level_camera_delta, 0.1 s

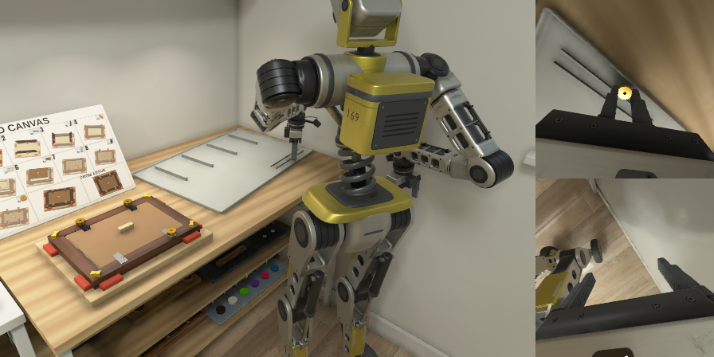R 499 652 1121, 19 98 6, 86 -20 47, 110. L 128 601 1375, 0 100 0, -7 0 -100, 22. Base. Camera 637, 2 46 89, 100 -4 0

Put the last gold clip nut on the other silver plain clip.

L500473500500500500478 B500500500
